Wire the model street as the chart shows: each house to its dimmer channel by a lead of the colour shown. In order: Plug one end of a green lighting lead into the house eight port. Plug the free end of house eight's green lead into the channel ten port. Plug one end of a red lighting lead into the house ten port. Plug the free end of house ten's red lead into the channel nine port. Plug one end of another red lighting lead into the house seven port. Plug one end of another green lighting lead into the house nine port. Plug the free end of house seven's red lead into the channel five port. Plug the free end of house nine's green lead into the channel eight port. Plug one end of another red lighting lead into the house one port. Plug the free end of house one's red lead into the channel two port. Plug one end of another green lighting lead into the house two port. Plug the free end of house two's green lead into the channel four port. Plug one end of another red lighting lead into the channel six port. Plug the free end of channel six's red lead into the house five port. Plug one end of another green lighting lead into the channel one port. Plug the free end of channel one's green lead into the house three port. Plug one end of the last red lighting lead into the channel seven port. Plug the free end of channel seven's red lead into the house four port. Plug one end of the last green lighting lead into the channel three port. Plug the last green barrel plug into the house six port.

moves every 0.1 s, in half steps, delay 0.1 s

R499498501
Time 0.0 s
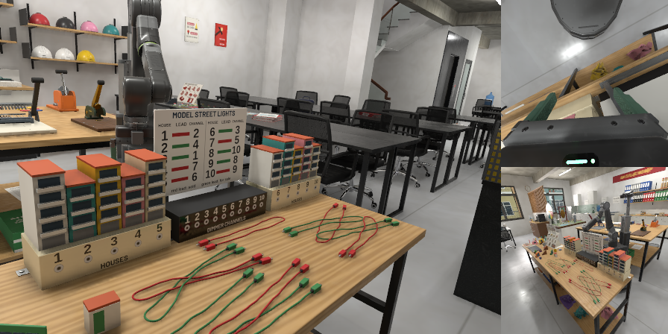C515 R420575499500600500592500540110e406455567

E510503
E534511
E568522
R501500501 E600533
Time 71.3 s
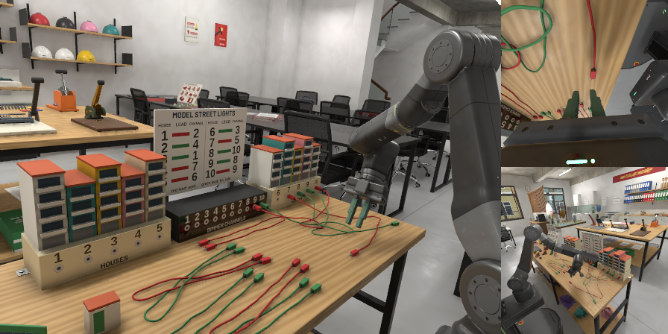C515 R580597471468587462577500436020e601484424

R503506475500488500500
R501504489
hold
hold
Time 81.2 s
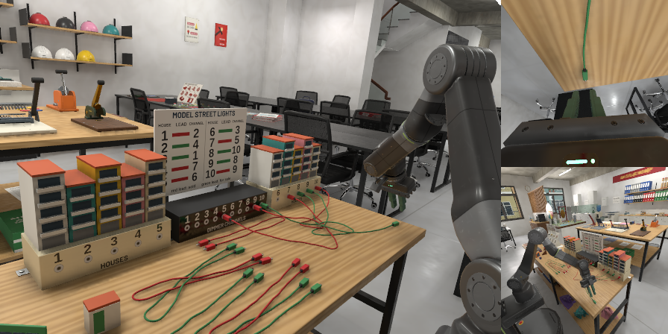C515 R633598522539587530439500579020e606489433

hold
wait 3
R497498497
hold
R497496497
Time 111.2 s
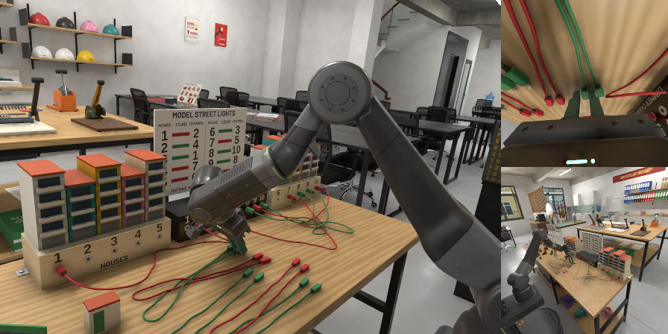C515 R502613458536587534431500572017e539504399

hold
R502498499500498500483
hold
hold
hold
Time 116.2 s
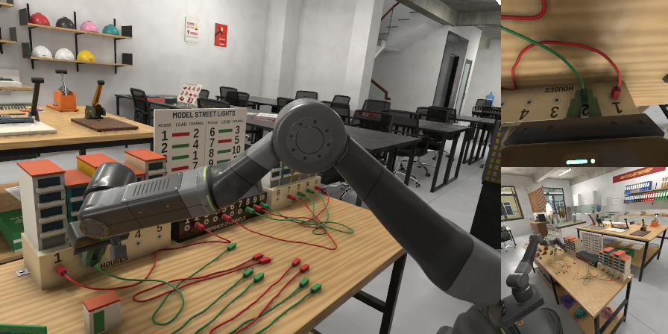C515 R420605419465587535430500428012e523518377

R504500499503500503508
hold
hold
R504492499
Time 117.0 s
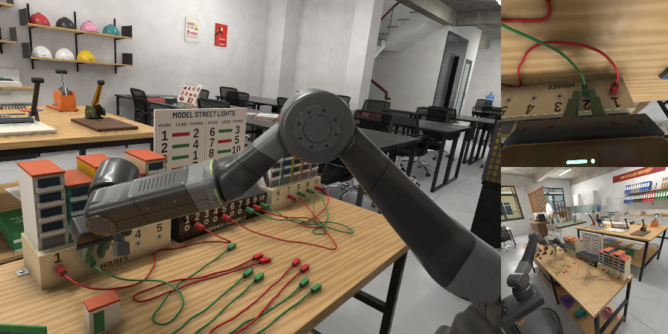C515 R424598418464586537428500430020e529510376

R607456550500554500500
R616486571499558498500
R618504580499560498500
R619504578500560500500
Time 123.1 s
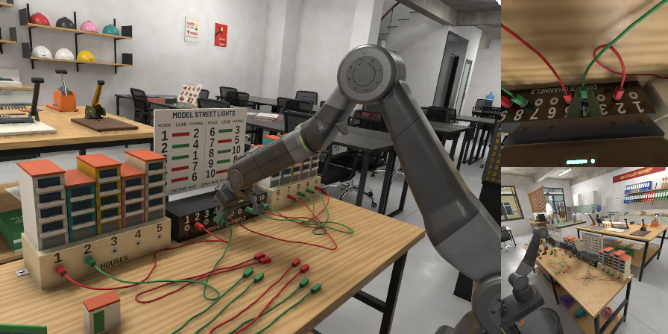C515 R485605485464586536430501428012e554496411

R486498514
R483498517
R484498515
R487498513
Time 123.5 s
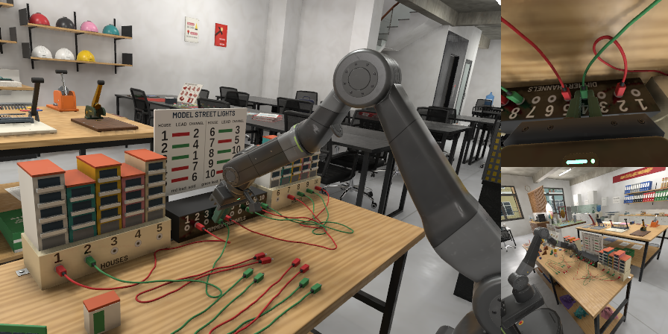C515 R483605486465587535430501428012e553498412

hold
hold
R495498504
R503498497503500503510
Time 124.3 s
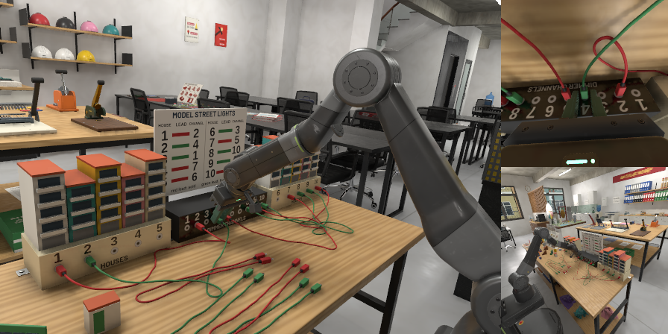C515 R484605486464586536430501428022e554497412

R509476492
R516456485500504500500
R525448477500526500500
R533452471500550500500
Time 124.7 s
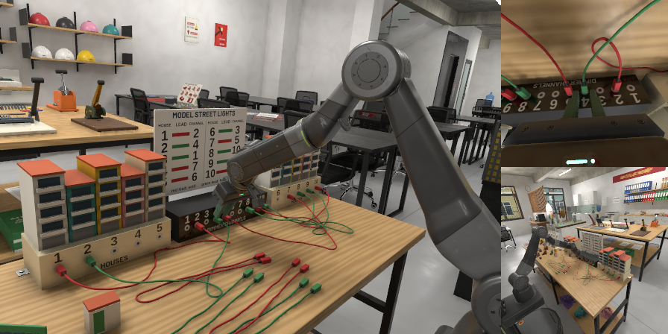C515 R486599484465586537428501431020e556494409

R538462462500564500500
R546478452500574500500
R550494444498580501500
R554506439498586501500
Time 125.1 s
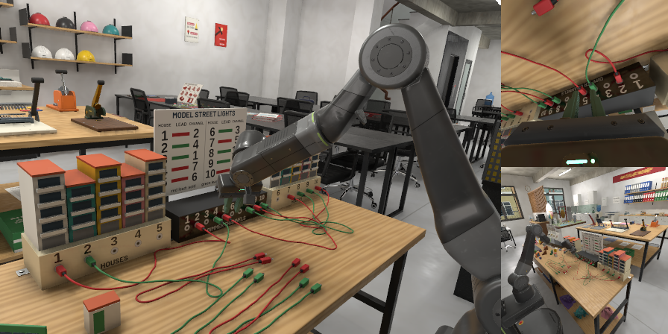C515 R495592475487586549404501473020e560488401

R555514435498592501500
R556518429499594498500
R555518431499590498500
R547516437498578501500
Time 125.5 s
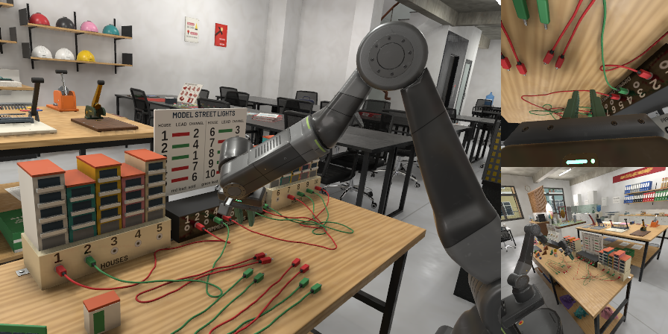C515 R507596459523586545410500544020e555489394

R538514449498564501500
R527510463498544501500
R515506477497526500500
R508502488499512498500
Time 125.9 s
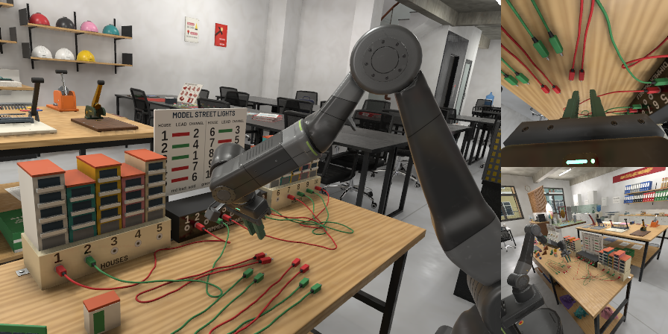C515 R513598451535587535430500571020e553490393

R506500495500506500500
hold
hold
R500500500
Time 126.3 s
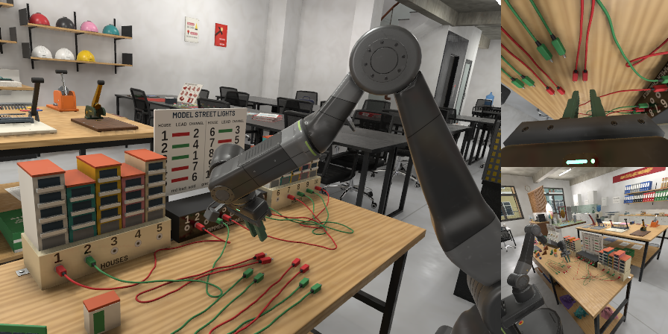C515 R513598450537587534433500574020e553490393

hold
hold
R513510510500502500497
R523522522500506500500
R528534529500508500500
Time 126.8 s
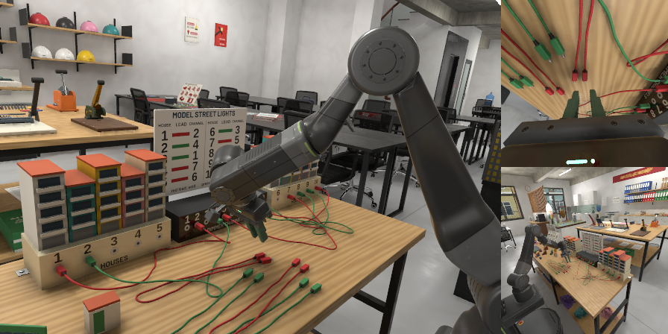C515 R515601453538587533434500575020e552491395

R528540526500508500500
R521546517500510500500
R509550505500510500500
R489538493
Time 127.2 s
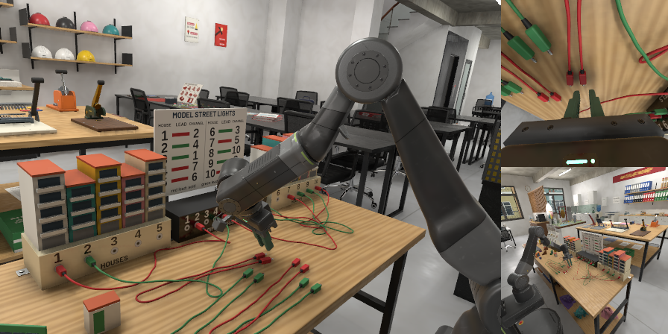C515 R519611456540587530439501580017e548496400

R477518480
R474504477
R482500484
R491498492
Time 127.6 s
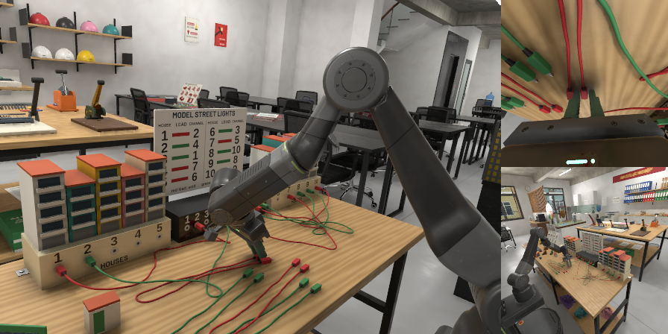C515 R515613453540587530440501580017e545498398

hold
hold
R503498500501500502483
hold
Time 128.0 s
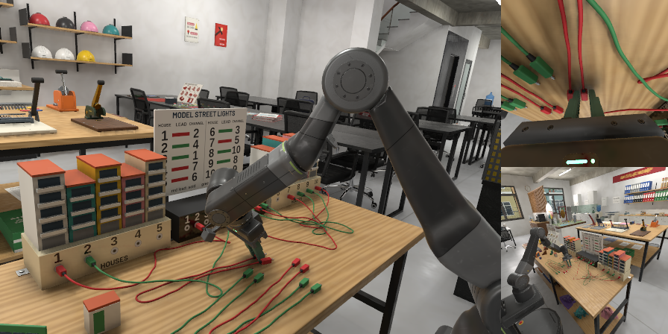C515 R514613452540587530440500580017e545498398

R501498502500500500500
R500500500
hold
R502500499
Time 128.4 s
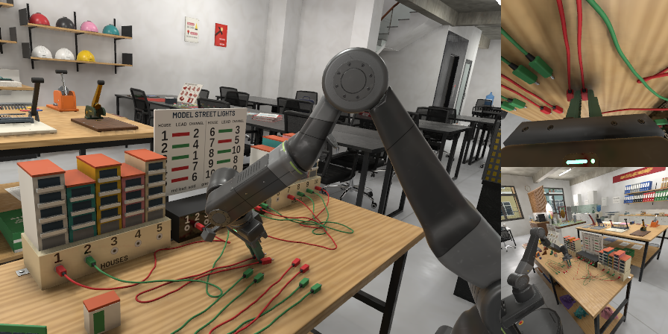C515 R514613453540587530440500580012e544498398

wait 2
R503474500500498500500
R501450502500492500500
R499434508500470500500
R498434520500446500500
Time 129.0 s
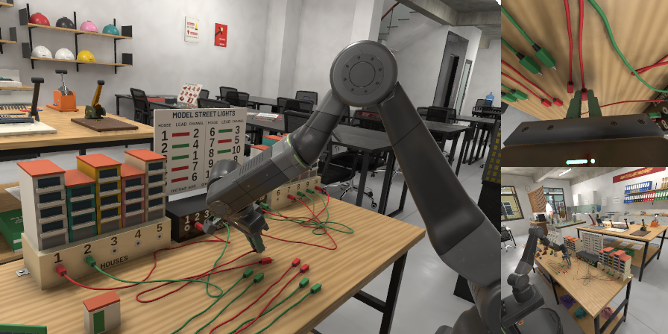C515 R514605453537587534432500574012e549493396

R496440534500434500500
R495450548500432500500
R494466559500432500500
R493478565501430502500
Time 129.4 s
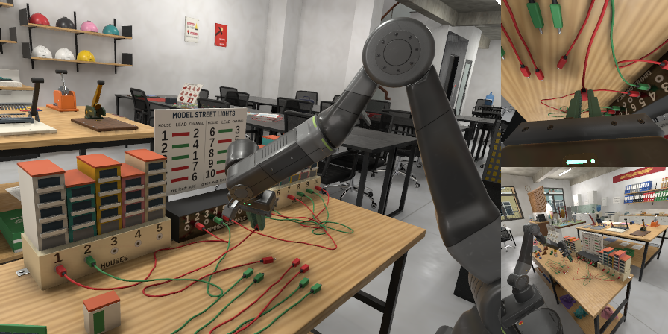C515 R512595461520587546408501539012e558487394

R493490567501430502500
R493496567501430502500
R491502566500430500500
R489504563500432500500
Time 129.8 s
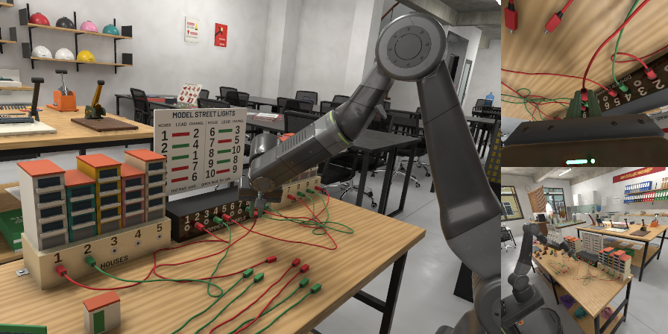C515 R510594477491587549402500482012e567484401

R484512557501436502500
R483518549503438500500
R479526540503444500500
R474536531500448500500
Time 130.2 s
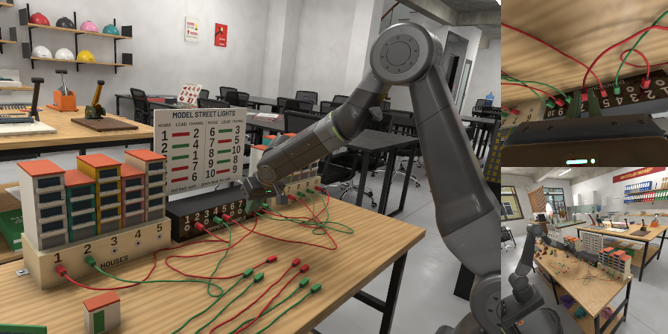C515 R506598488470586541419500441012e567487409

R475540523500464500500
R478532518500482500500
R486518511
R494508505
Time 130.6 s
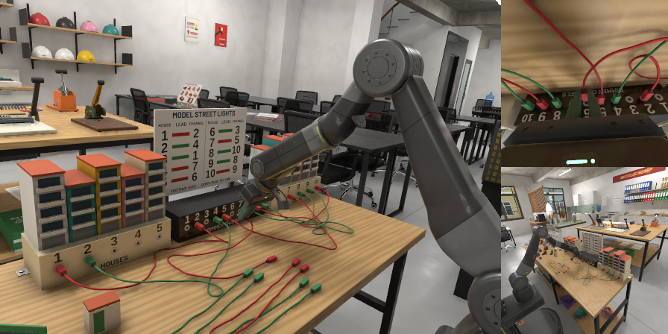C515 R502604493463586535430500428012e563492415

R500502500
hold
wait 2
R500498500
R494498505
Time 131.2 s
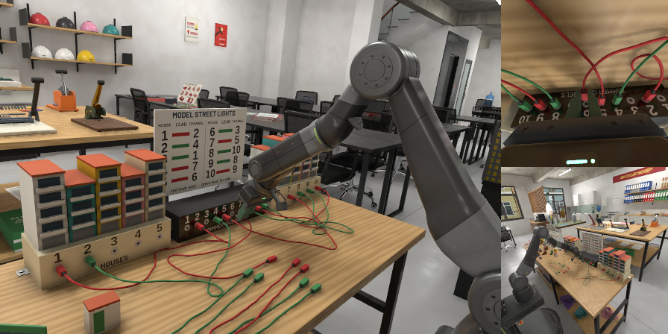C515 R501605493463586535430500428012e562493416

R488496510
R486496511
R489498512
R489498512503500500500
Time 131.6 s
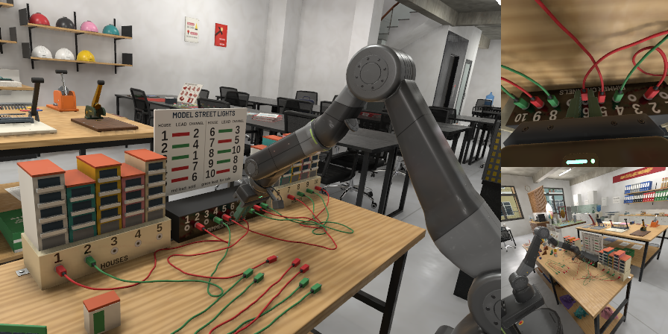C515 R498605495463586535431500428012e561495417

R489500512
R486500514
R484500518
R484500518
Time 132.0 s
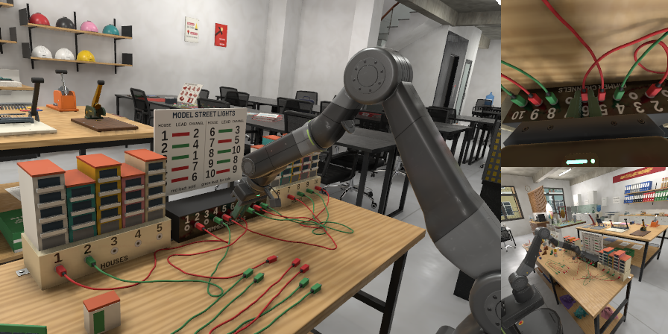C515 R497605496465587535430500428012e560496418

R487500516
R486500514
hold
hold
R495500507
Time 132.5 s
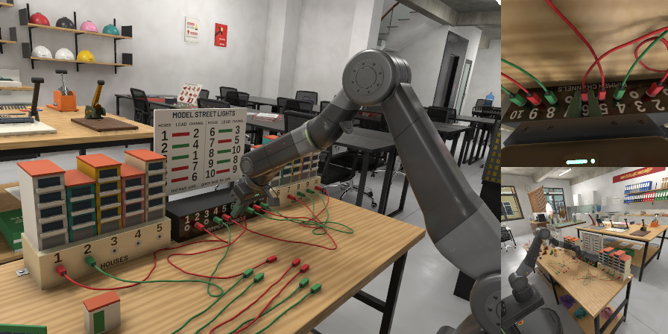C515 R497605497465587534430500428012e559497418

R502500499503502503510
R503500497503502503508
hold
hold
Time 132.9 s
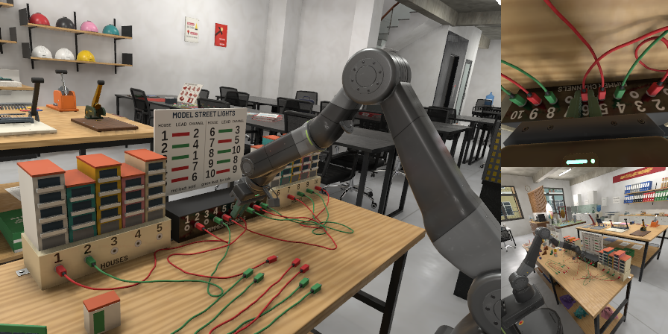C515 R497605497464586535430500429012e560496418

hold
hold
R503492497
R510472490
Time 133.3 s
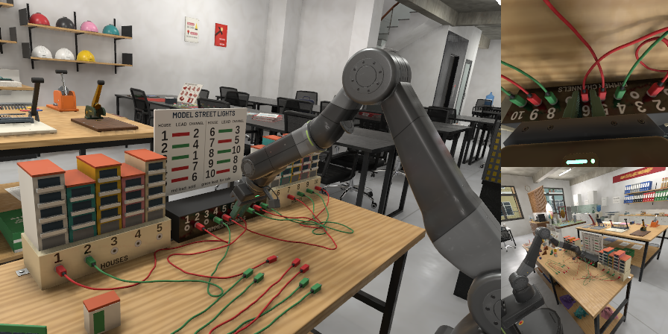C515 R497605497464586536430500429020e560495417

R518452481500504500500
R524444473500526500500
R528450467500550500500
R526462459500562500500
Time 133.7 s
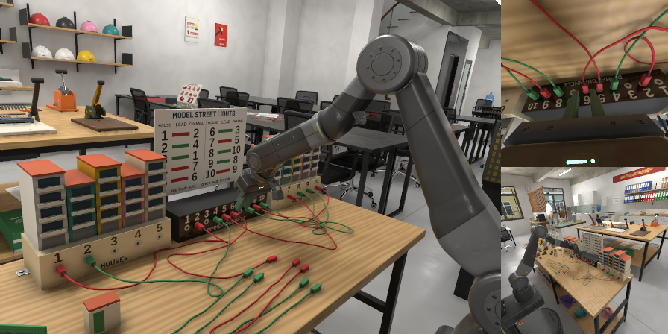C515 R502594492471586542418500443020e565489410

R527474450500568500500
R526488443500570500500
R526498436500572500500
R524504434500574500500
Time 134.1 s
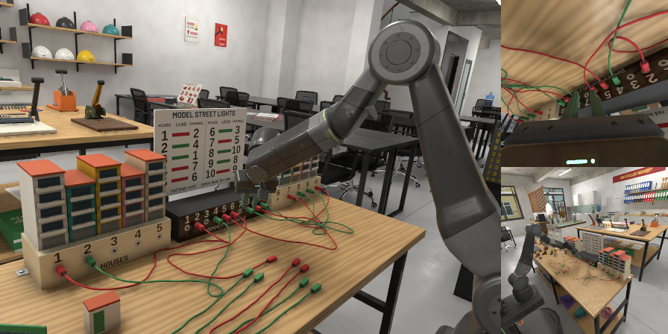C515 R507591480495586550401501489020e564486401

R523504433500574500500
R525508432498572501500
R525510432498572501500
R523514430500572500500
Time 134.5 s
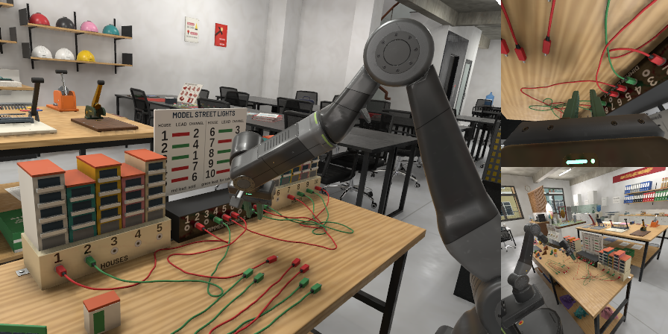C515 R512593466521586546409500541020e559487396

R523518430500572500500
R520518432498568501500
R518516439498562501500
R514512453500546500500
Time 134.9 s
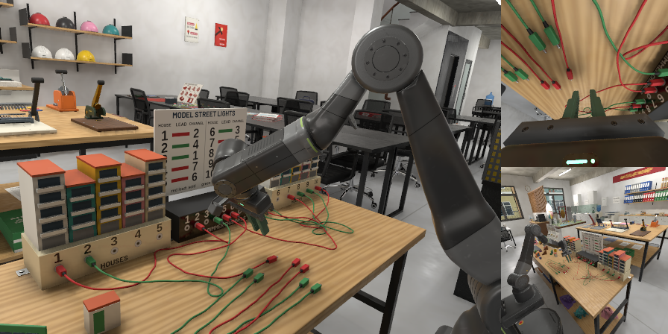C515 R515596453538587532436500577020e554490394

R511508468499530498500
R506506482497516500500
R502502493498508501500
hold
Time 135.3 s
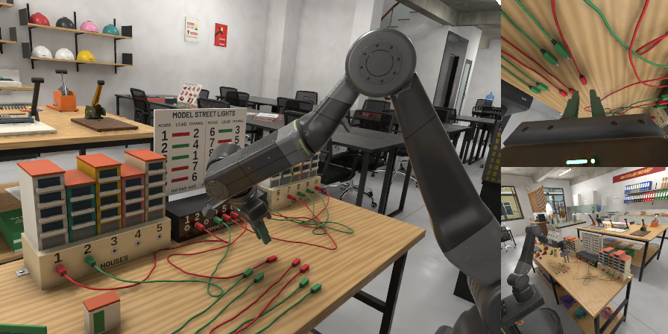C515 R517598447544587523452501588020e552491394

R503498500
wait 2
R514510504500490500500
R523524510500478500500
R528536513501470502500
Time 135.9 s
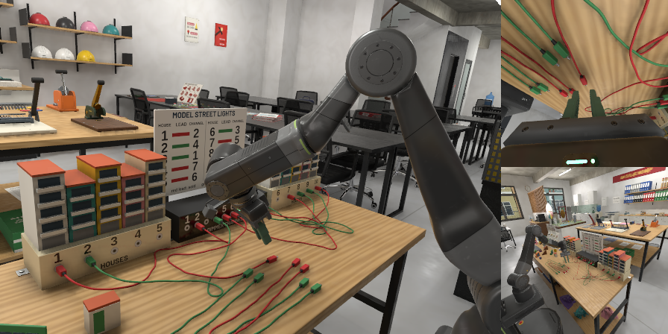C515 R517599447544587524451501587020e552491394

R528544513501468502500
R520546509501474502500
R512542506500484500500
R507532502
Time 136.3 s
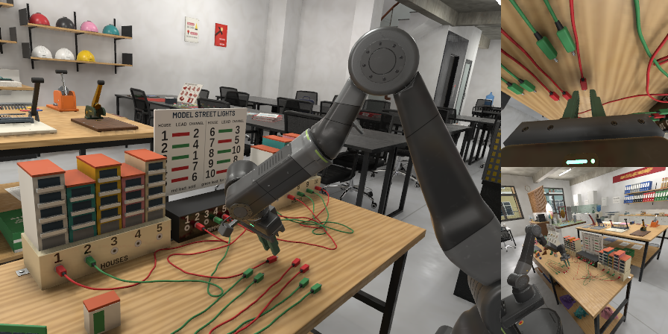C515 R523608450537587533434500575020e553491394

R503520500
R502508499
R502502499
hold
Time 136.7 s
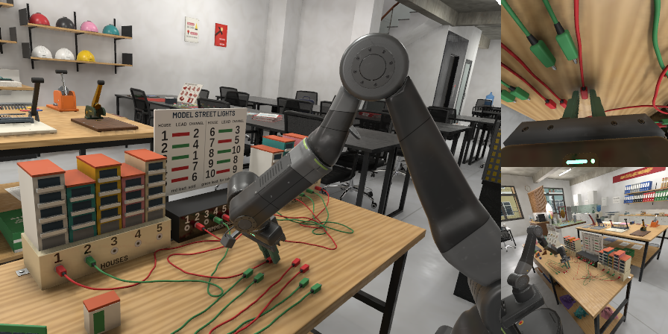C515 R523613450536587534432500573020e550493396

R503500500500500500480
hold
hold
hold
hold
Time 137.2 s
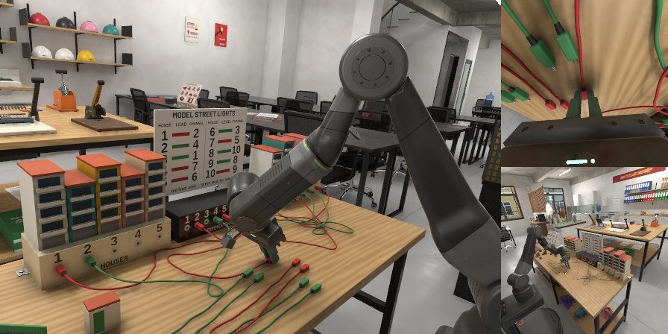C515 R523613450537587534432500573012e550493396

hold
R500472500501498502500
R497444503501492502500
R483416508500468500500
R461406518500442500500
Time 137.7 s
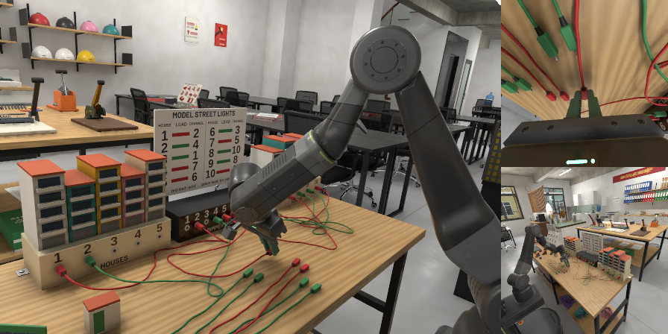C515 R522603451532587538424500565012e556488393

R423428529500428500500
R390464532502422499500
R368490514502420499500
R365496488501420502500
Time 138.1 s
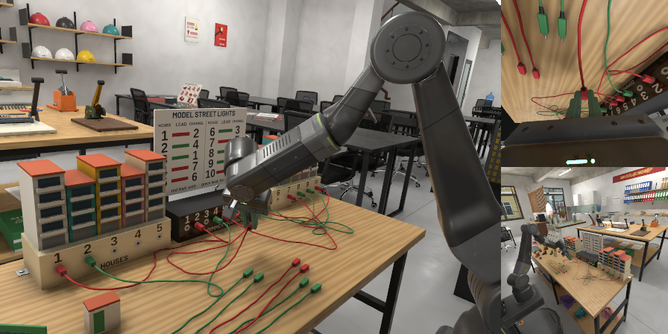C515 R504594456512586549403501523012e559486391

R367498463500420503500
R372500449500420503500
R375508446500420503500
R380520453500422503500
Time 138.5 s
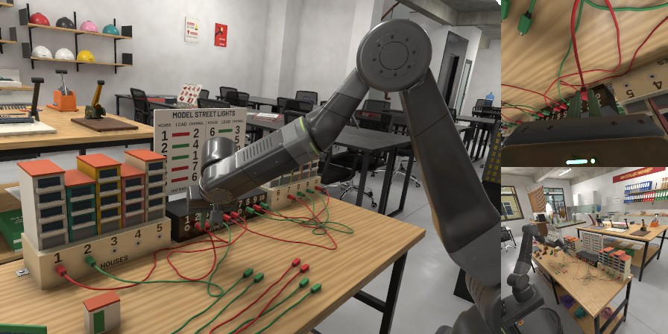C515 R476593449483586547406500465012e553489388

R404538480500436503500
R434552504498452501500
R461548518500472500500
R478532518
